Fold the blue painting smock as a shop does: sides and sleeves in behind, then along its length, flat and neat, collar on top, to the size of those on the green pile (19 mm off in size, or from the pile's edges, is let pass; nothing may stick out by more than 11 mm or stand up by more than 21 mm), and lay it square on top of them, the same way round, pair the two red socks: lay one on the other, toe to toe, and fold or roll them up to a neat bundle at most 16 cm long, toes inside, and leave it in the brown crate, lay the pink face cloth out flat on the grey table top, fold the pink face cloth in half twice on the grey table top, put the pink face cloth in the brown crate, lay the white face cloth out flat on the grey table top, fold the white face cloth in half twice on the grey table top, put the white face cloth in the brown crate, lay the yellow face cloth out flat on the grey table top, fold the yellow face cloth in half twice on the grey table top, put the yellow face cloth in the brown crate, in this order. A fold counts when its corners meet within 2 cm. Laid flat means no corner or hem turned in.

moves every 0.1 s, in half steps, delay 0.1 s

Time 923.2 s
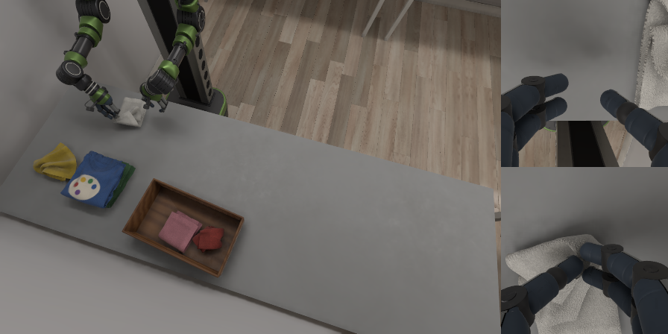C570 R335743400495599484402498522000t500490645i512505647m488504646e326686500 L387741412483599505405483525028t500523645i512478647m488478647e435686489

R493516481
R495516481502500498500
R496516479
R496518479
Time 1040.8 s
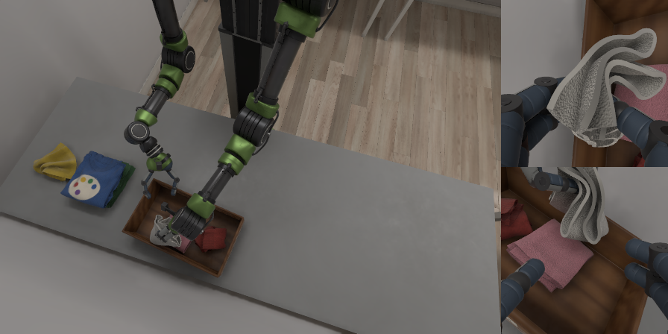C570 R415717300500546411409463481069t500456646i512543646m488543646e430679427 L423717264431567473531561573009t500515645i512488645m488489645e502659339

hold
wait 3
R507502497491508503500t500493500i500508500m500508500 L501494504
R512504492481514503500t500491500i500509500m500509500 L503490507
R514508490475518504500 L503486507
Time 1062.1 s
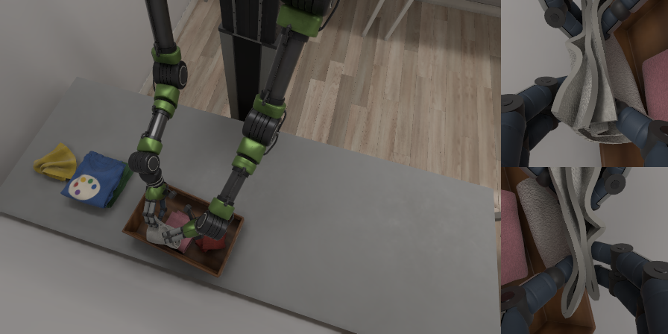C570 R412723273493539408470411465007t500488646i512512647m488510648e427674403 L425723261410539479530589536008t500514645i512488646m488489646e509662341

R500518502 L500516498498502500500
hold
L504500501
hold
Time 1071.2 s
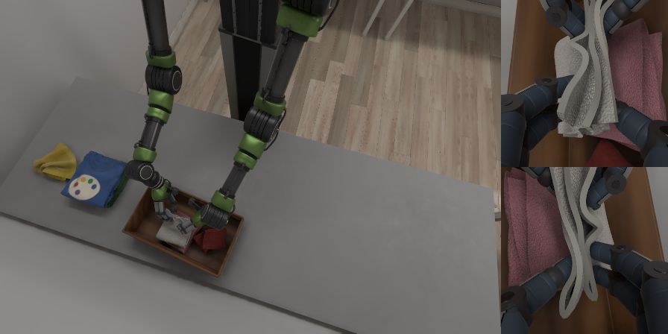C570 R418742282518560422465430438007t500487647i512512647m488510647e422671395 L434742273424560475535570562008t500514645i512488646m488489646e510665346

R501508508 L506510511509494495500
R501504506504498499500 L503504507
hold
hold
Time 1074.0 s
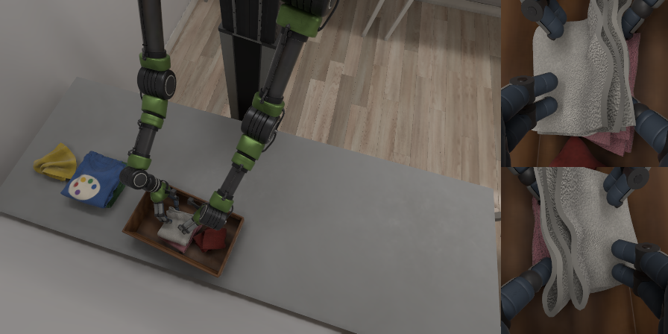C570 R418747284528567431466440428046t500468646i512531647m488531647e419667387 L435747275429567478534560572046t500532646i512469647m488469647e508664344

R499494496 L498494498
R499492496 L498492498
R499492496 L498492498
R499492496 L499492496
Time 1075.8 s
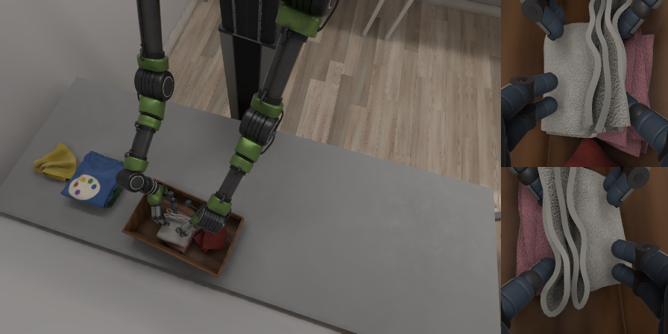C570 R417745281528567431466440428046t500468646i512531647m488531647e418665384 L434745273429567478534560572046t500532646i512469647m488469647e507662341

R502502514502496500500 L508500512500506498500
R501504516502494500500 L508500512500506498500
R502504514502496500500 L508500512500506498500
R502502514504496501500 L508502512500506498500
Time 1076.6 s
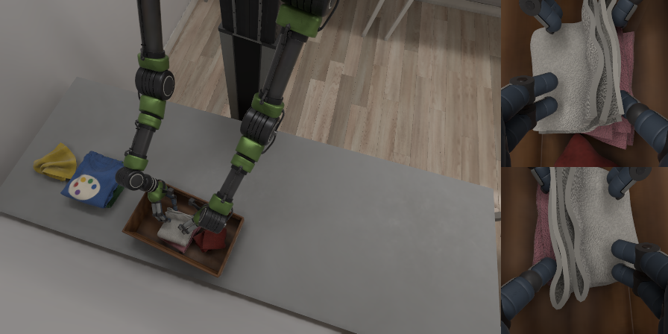C570 R417746285531569434470441425046t500468646i512531647m488531647e418666386 L436746276429569484540558571046t500532646i512469647m488469647e508662342

R490500512500494498500 L512500502500504500500
R490500512500494498500 L511500504500504498500
R490500512 L512500502502504498500
R488500512502496500500 L514500502502504498500
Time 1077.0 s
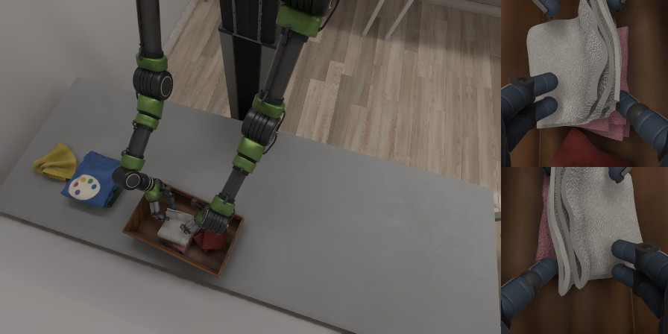C570 R414746287534569436473442423046t500468646i512531647m488531647e416665385 L439746276429569486543558570046t500532646i512469647m488469647e508662341

R486500512502496500500 L514500500
R486498510500494500500 L514498500500502500500
R486498508 L514498500
R485498507500496500500 L514496498
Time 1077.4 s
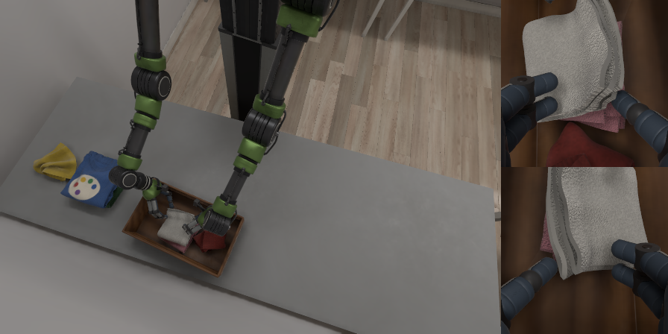C570 R412747288535570437475443422046t500468646i512531647m488531647e415665385 L441746276429570488544557569046t500532646i512469647m488469647e509662341

R485498507 L514498498500502500500
R484496509500498500500 L514498498
R486496510500496500500 L514498498
R486496508 L514496498
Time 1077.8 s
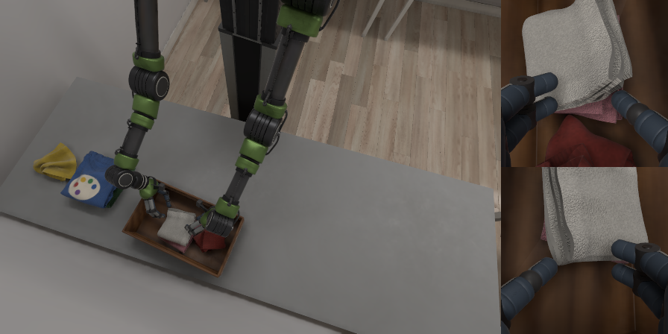C570 R409747289537569438476443422046t500468646i512531647m488531647e413664385 L443746275429570488545557569046t500532646i512469647m488469647e510662341

R485498507500496502500 L514496498
R485498507 L513498498500502500500
R491498507500498500500 L508498499
hold
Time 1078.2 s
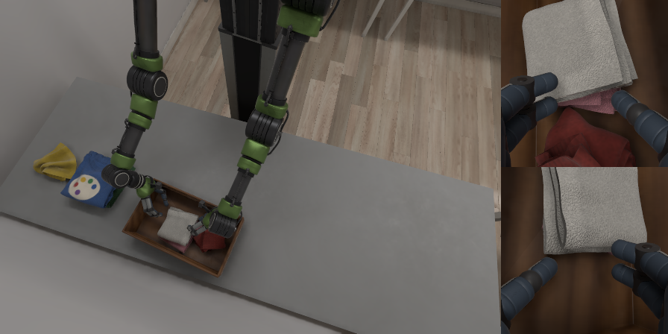C570 R406746290538570439478443421046t500468646i512531647m488531647e412664384 L445746274429570489545557569046t500532646i512469647m488469647e511663341

hold
hold
R500486500t500503500i500498500m500498500 L500484500t500502500i500498500m500498500
R498472498t500506499i500496499m500495499 L501472496
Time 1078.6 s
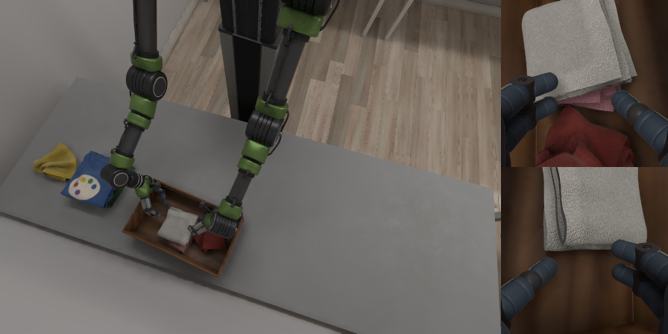C570 R406746291538570439478443421046t500468646i512531647m488531647e412664384 L446746274429570489545557569046t500532646i512469647m488469647e511662340

R499462496t500501500i500499500m500499500 L499462496
R499462496 L499462496
R499462496 L499462496
R499460496m500501500 L501462496500498502500
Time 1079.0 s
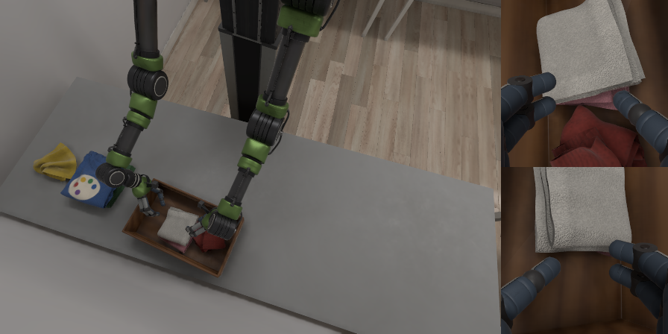C570 R405740290538570439478443421042t500470645i512529646m488529647e413665386 L445740273429570489545557569049t500534646i512467647m488468647e512663342

R498454500500498502500 L502456498505492507500
R497448506499496504500 L505450505510486512500
R498444510499496506500 L507444507515482517500
R498442512499496506500 L508444510517480519500
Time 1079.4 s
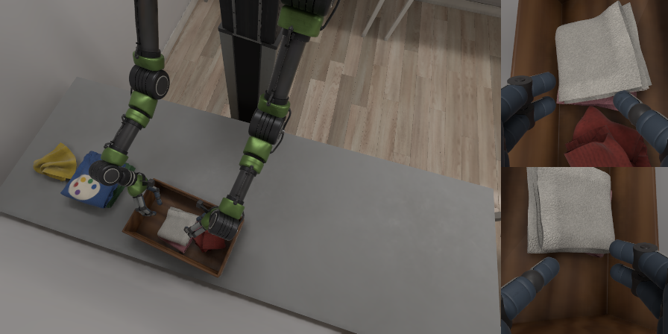C570 R405731290538570440481442421043t500469645i512530647m488530647e414666388 L446731273426566487537556575049t500534646i512467647m488468647e515666345

R498442512499496506500 L509442508517478519500
R496448513499496506500 L512448510517478519500
R487464526499494508500 L521460522517478519500
R481480541498490512500 L534474536519476521500
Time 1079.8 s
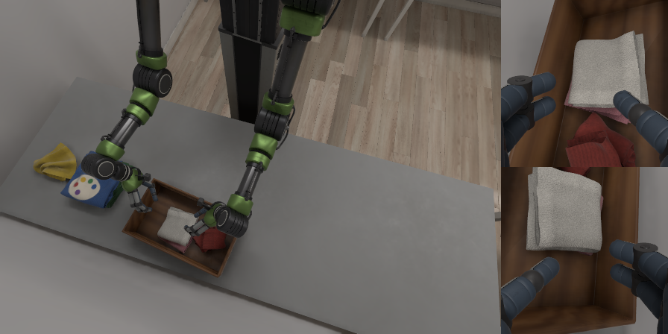C570 R404723292536571440484441421043t500469645i512530647m488530647e415668390 L447722274422560484522551583049t500534646i512467647m488467647e518668348

R477494553500490514500 L542482548521476522500
R476496559499490516500 L546484553521476522500
R476498559499490516500 L546486553521476522500
R476498557499488516500 L546488551521474522500
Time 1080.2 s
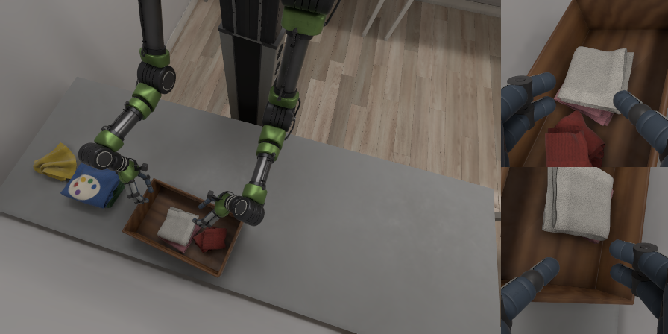C570 R399721301534574442495440420043t500469646i512530647m488530647e416671397 L454719282417552478502542591049t500534646i512467647m488467647e525674359

R474500554499488516500 L544488548520474524500
R474502558499488516500 L546488551520474524500
R468506568497490516500 L554494552519476521500
R464510579497490516500 L561502557517478519500
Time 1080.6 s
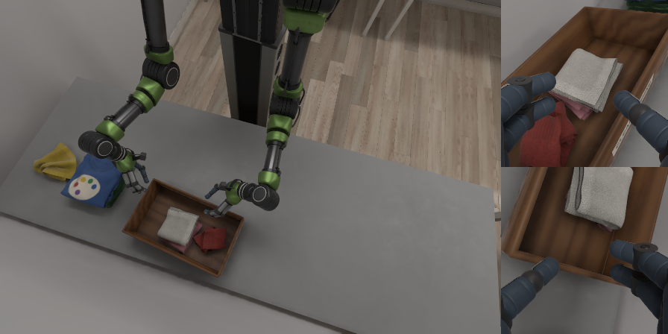C570 R394722311530577444506439421043t500469645i512530647m488530647e418674404 L463716290415543471482529594049t500534646i512467647m488467647e530677373

R459514586499490516500 L567508560517478519500
R458516588499488516500 L569508561517478519500
R457516586499488516500 L569508559517478519500
R457516586499488516500 L569508559517478519500
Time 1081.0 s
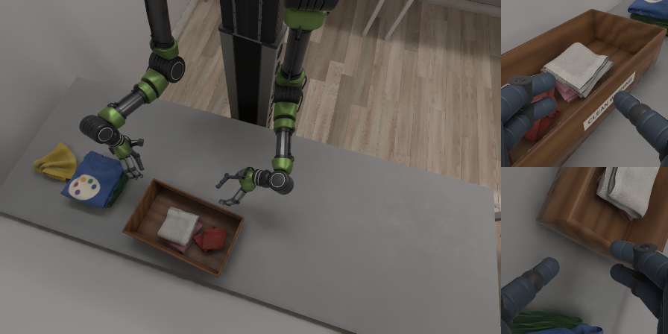C570 R387724326527579444518439423043t500469645i512530647m488530647e421676414 L475717301415537463467516593049t500534646i512467647m488467647e534679388

R457516586499490518500 L569510559517478519500
R461516583499490516500 L565508556517478517500
R474510558500494512500 L544506538512486512500
L521502520
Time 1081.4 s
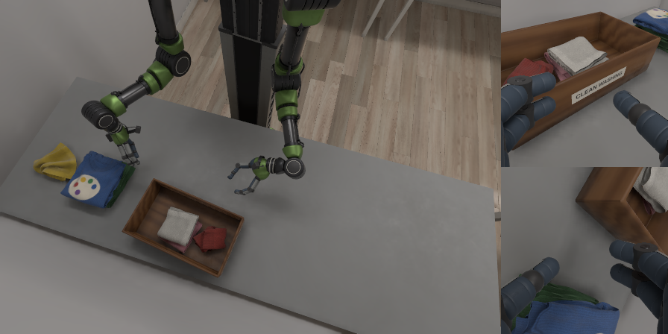C570 R379727340523581445529441425043t500469646i512530647m488530647e426678423 L487719311416532455453502588049t500534646i512467647m488467647e532678401

hold
hold
hold
hold
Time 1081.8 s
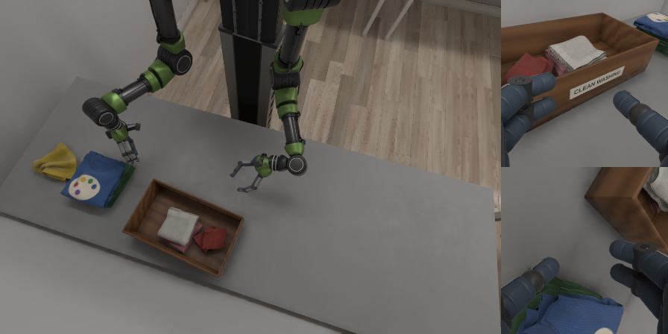C570 R378728342522581446530442425043t500469646i512530647m488530647e427678425 L488719312417531455452500588049t500534646i512467647m488467647e532677404

hold
R502494502 L502494502
R502482502e500482500 L502480502e500482502
R500464500e498464500 L502464502e500464502
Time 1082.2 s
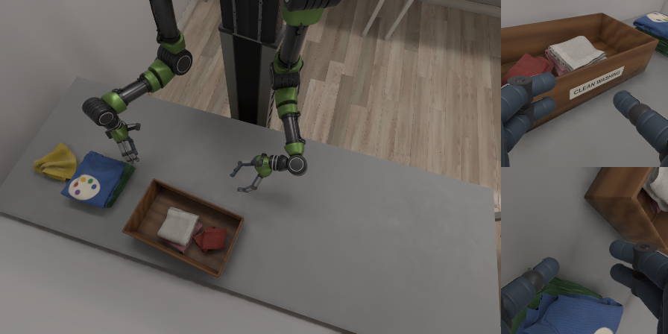C570 R378727342522581446530442425043t500469646i512530647m488530647e427678425 L488719312417531455452500588049t500534646i512467647m488467647e531677404

R500450500e498450500 L500452502e500450502
R502452502e500448500 L500452502e500448500
R502462502e500460500 L502462502e500460500
hold
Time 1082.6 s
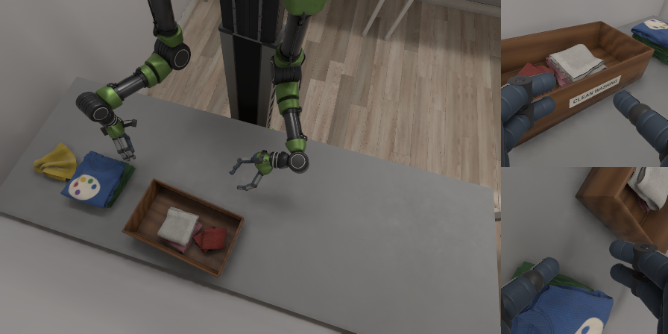C570 R378719342522581446530442425043t500469646i512530647m488530647e427671425 L488711312417531455452500588049t500534646i512467647m488467647e531670404

hold
L500498500
hold
hold
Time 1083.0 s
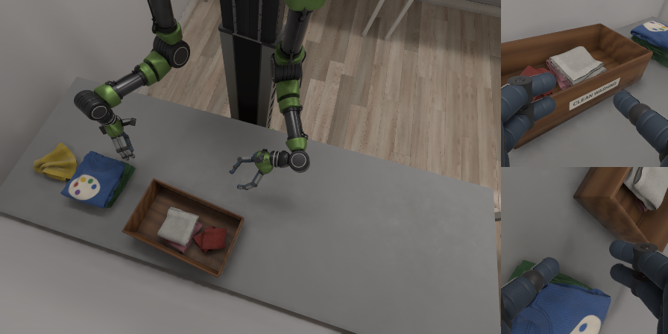C570 R378718342522581446530442425043t500469646i512530647m488530647e427668425 L488709312417531455452500588049t500534646i512467647m488467647e531667404

hold
B500499500
B500495501
B500488502
B501480503
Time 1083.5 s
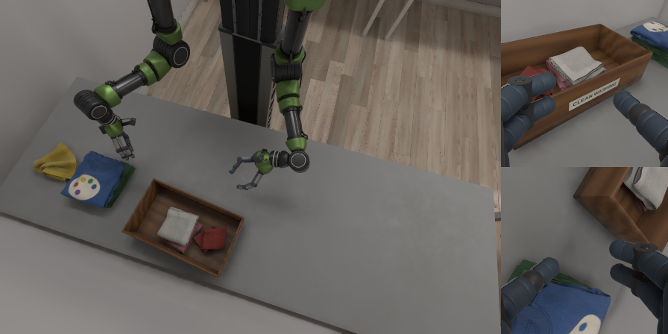C570 R378717342521581446530442425043t500469646i512530647m488530647e426668425 L487709312417531455452500588049t500534646i512467647m488467647e531667404

B502472504
B502465505
B502459506
B502453507
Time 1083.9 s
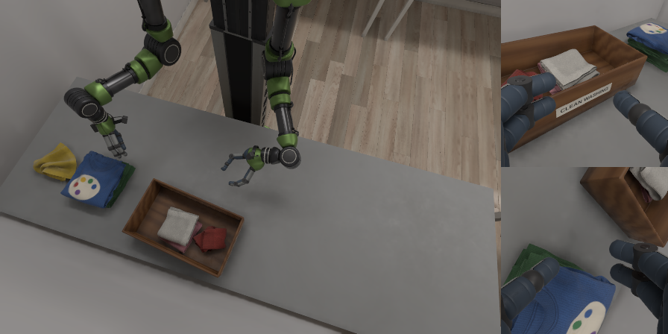C570 R368718345522581446531442425043t500469645i512530647m488530647e415668428 L478709316417531454451500587049t500534646i512467647m488467647e520667409

B502448508
B503443508
B503440509
B503437509
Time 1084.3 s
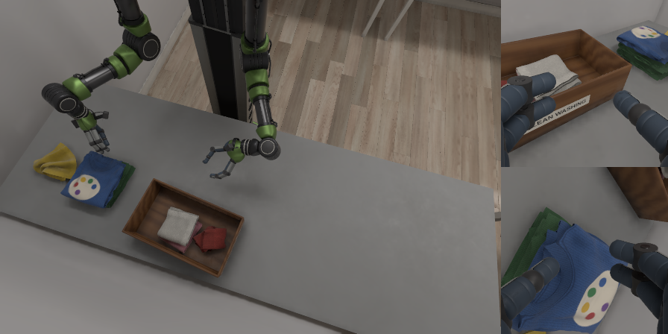C570 R349717350523581447533442426043t500469646i512530647m488530647e394668434 L460709323418531452449500586049t500534646i512467647m488467647e499667417

B503435510
B503434510
B503434510
B504434510
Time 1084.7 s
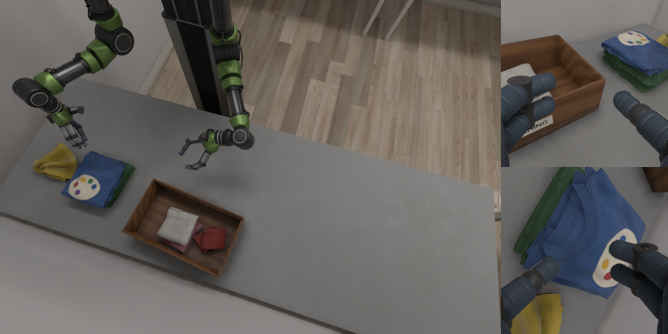C570 R321718356525581447535442427043t500469646i512530647m488530647e360668443 L432709333420531449446500584049t500534646i512467647m488467647e466667429

R502498502 B504436509
B503438509
B502442509
B502446508
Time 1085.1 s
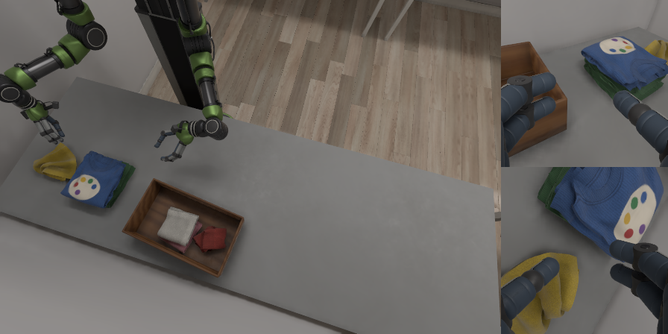C570 R299718360527581448537442428043t500469646i512530647m488530647e340668447 L411709340421531447444500583049t500534646i512467647m488467647e446667436

B503451507
B503457506
B502463506
B501470505
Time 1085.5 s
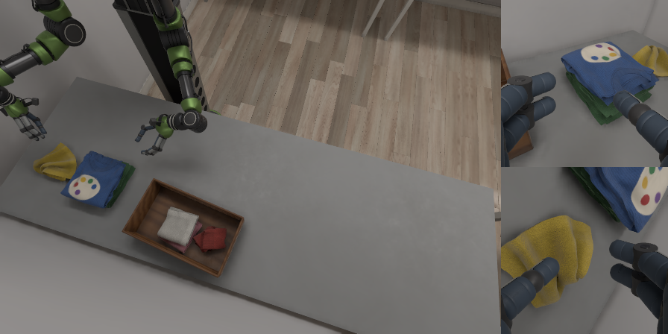C570 R280718363528581449539441429043t500469646i512530647m488530647e319668451 L392709346423531445442500582049t500534646i512467647m488467647e426667442

B501477503
B501485502
B500492501
hold
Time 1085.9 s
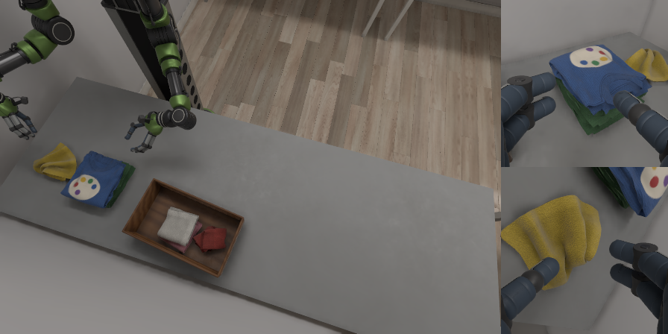C570 R271718364529581449539441429043t500469646i512530647m488530647e309668453 L383709348423531444441500581049t500534646i512467647m488467647e416667445

hold
hold
hold
hold
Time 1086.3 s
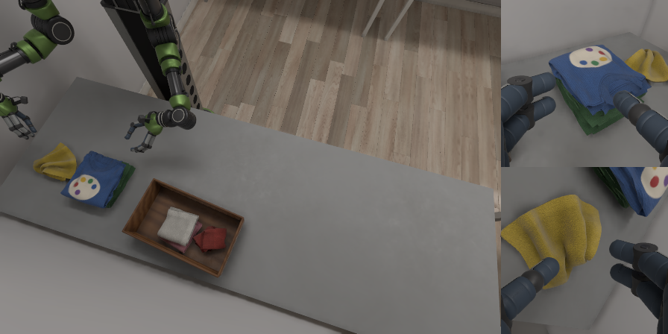C570 R271717365528581449540442429043t500469646i512530647m488530647e309668453 L384709349423531444441500581049t500534646i512467647m488467647e415667445

R499502504500502500500
R503510507498514500500
R507520509496528499500
R510528512494536499500
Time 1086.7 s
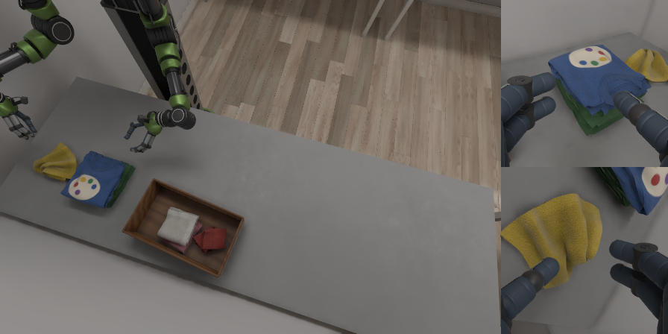C570 R271718365527581448538441428043t500469646i512530647m488530647e309668454 L383709349423531444441500581049t500534646i512467647m488467647e415667445

R512532514494540499500
R510532514496540501500
R508532512496540501500
R508532512494540499500
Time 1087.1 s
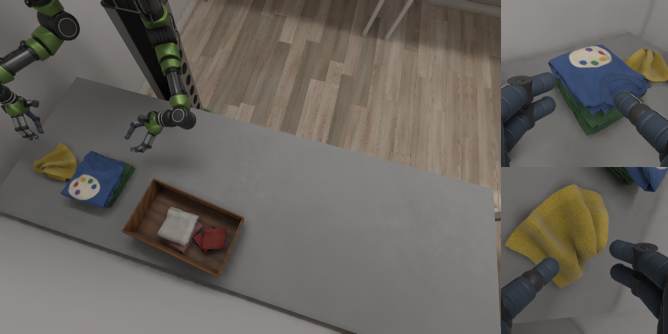C570 R272724367512579440518439423043t500469646i512530647m488530647e314669461 L384709349423531444441500581049t500534646i512467647m488467647e415667445

R508532512494540499500
R510532514494540499500
R510530512494540501500
R510530514494540499500
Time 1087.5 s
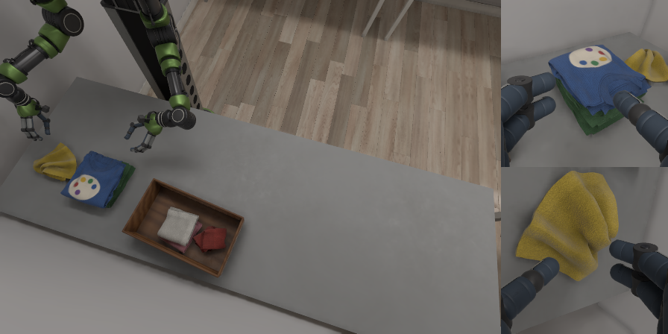C570 R273730368499577437500437423043t500469645i512530647m488530647e316669465 L383709349423531444441500581049t500534646i512467647m488467647e415667445

R510530512494540499500
R510532512496540499500
R510534510496540499500
R509538508496536501500
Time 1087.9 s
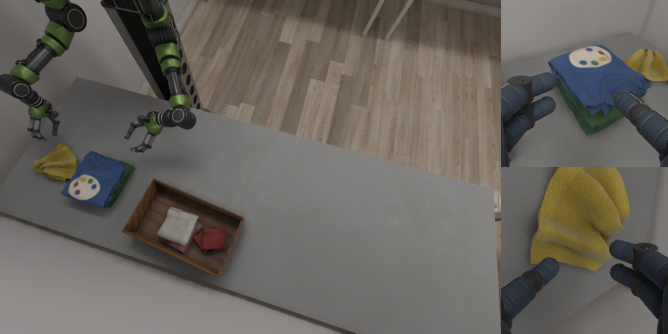C570 R274735370483575437481434427043t500469646i512530647m488530647e317668469 L383709349423531444441500581049t500534646i512467647m488467647e415667445

R509546506498532500500
R510550504498528500500
R510550502500528500500
R510550502500526500500
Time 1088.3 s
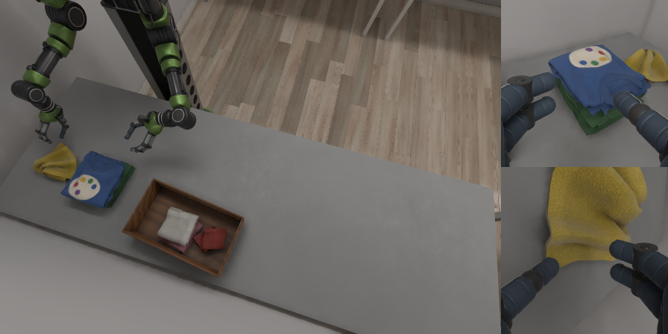C570 R275743371470574440466433434043t500469646i512530647m488530647e317668470 L383709349423531444441500581049t500534646i512467647m488467647e415667445

R510548502500526500500
R504536499
R499522496500508500500
R495512493
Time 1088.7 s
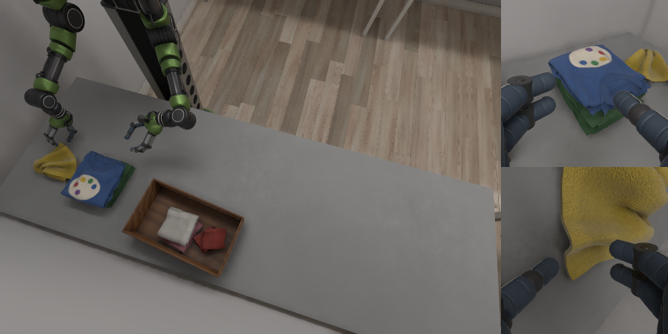C570 R277752371461574446457433440043t500469646i512530647m488530647e315668467 L383709349423531444441500581049t500534646i512467647m488467647e415667445

R493508493
R492508490
R493508493
hold
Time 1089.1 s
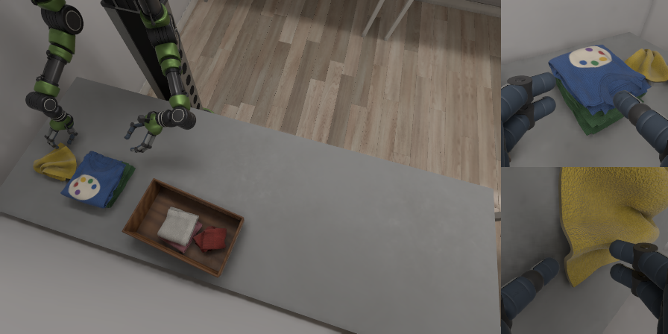C570 R275754369460574446456433440043t500469646i512530647m488530647e314669465 L383709349423531444441500581049t500534646i512467647m488467647e415667445

R498502500
hold
hold
hold
R500498498
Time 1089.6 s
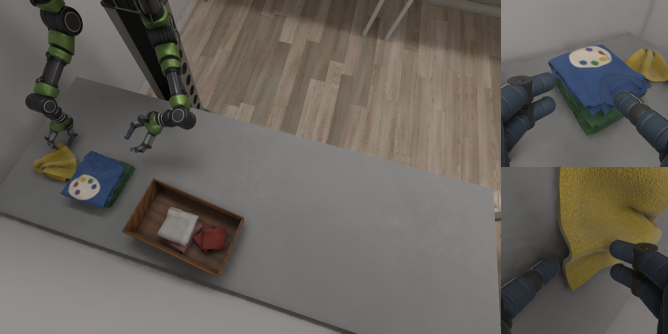C570 R275755368460574446456433440043t500469645i512530647m488530647e314669464 L383709349423531444441500581049t500534646i512467647m488467647e415667445

R499500492
R500500490
R500502490
R499500492
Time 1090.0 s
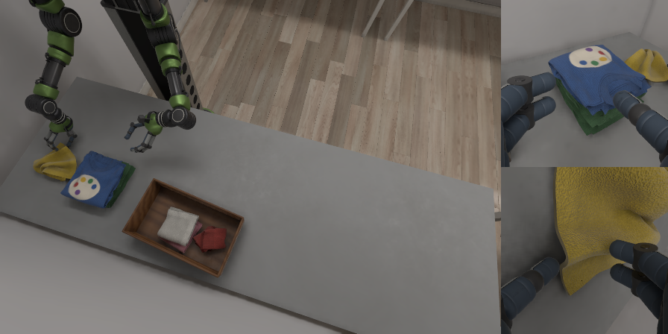C570 R275755367460574446456433440043t500469646i512530647m488530647e314669462 L383709349423531444441500581049t500534646i512467647m488467647e415667445

R495500493
R495500493
R493500493
R493498491
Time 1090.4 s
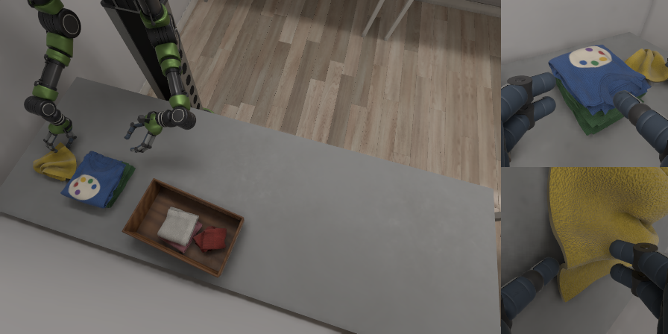C570 R274756365460574446456433440043t500469645i512530647m488530647e313669461 L383709349423531444441500581049t500534646i512467647m488467647e415667445

R493498491
R493498493
R493498493
R491498492
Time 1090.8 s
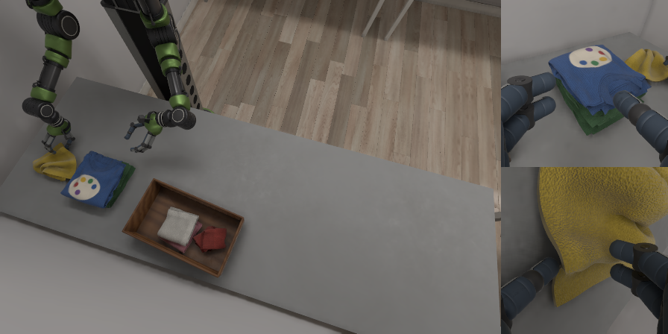C570 R273756363460574446456433440043t500469646i512530647m488530647e312669458 L383709348423531444441500581049t500534646i512467647m488467647e415667445

R492498490
R492498490
R492498490
R491500492
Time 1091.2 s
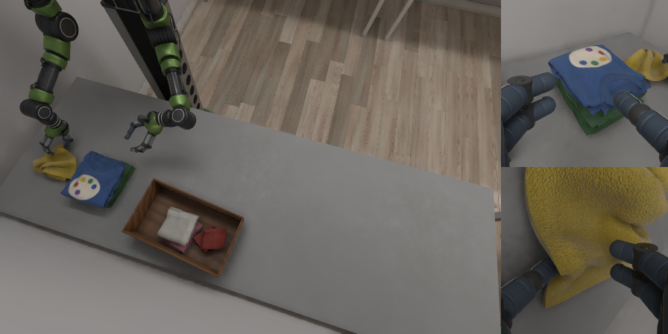C570 R271755361460574446456433440043t500469646i512530647m488530647e312669456 L383709349423531444441500581049t500534646i512467647m488467647e415667445

R491500492
R495498495
hold
hold
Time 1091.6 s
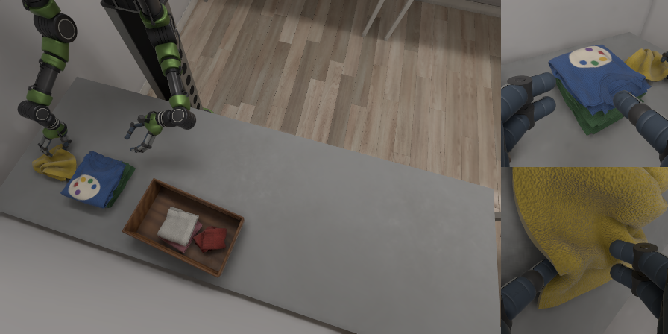C570 R270756360460574446456433440043t500469646i512530647m488530647e311669454 L383709349423531444441500581049t500534646i512467647m488467647e415667445

hold
hold
hold
R502500500
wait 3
R498498502
R493498503
R491496505
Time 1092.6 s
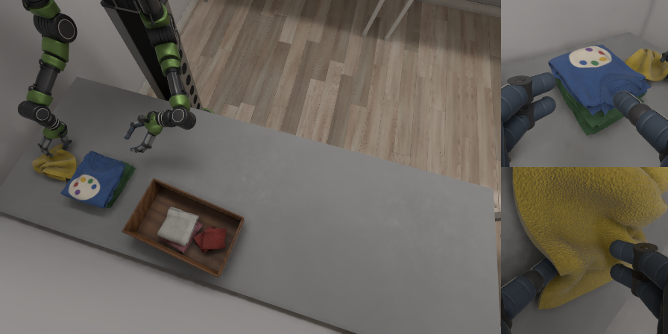C570 R270756360460574446456433440043t500469646i512530647m488530647e311669454 L383709349423531444441500581049t500534646i512467647m488467647e415667445

R491496505
R491498505
R491498505
R491496505
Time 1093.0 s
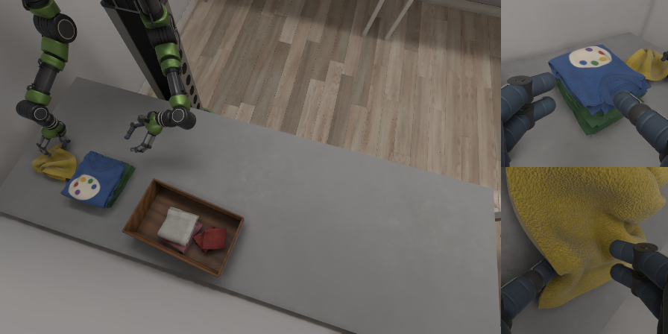C570 R268755360460574446456433440043t500469646i512530647m488530647e311669454 L383709349423531444441500581049t500534646i512467647m488467647e415667445

R493496505
R493496505
R493496505
R491496505
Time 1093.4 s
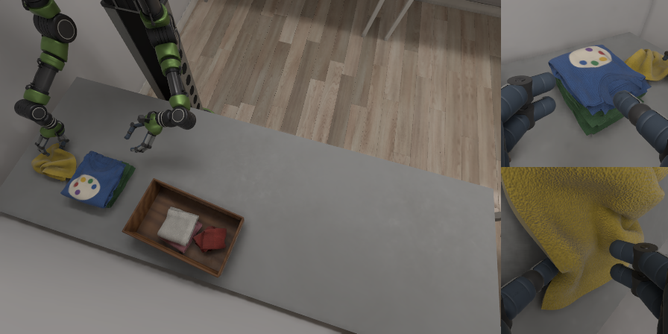C570 R267755361460574446456433440043t500469646i512530647m488530647e311669454 L383709349423531444441500581049t500534646i512467647m488467647e415667445

R491496505
hold
hold
hold
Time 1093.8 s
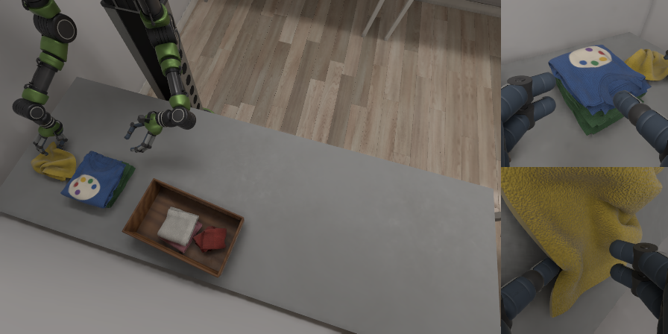C570 R265754361460574446456433440043t500469646i512530647m488530647e311669455 L383709349423531444441500581049t500534646i512467647m488467647e415667445

hold
hold
R498500500505500495500t500504500i500496500m500495500
R496500497512500490500t500505500i500495500
R497502495517500487500t500505500i500495500m500495500
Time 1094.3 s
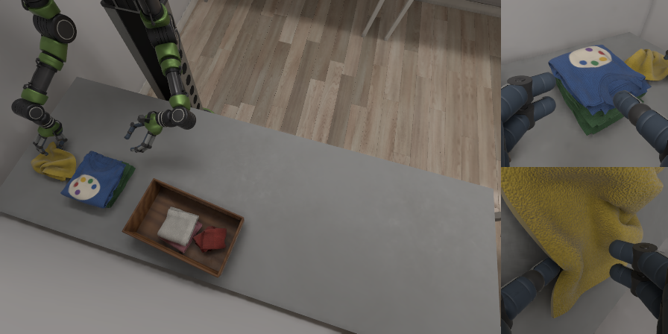C570 R265754361461576447455435439040t500471646i512528647m488528647e310669454 L383709349423531444441500581049t500534646i512467647m488467647e415667445

R497502495518500487500t500505500i500495500m500495500
R498504500518500487500t500505500i500495500m500495500
R498502500516500489500t500505500i500495500m500495500
R500502502512500492500t500505500i500495500m500495500
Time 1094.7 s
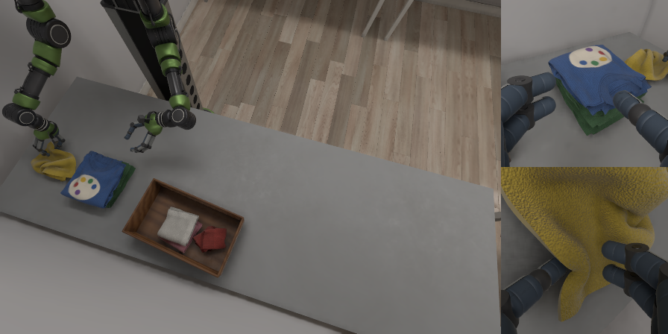C570 R265756361469585457450447432027t500478645i512521647m488521647e306667446 L383709348423531444441500581049t500534646i512467647m488467647e415667445

Rt500505500i500495500m500495500
R502500502t500505500i500495500m500495500
R502500502t500505500i500495500m500495500
Rt500505500i500495500m500495500
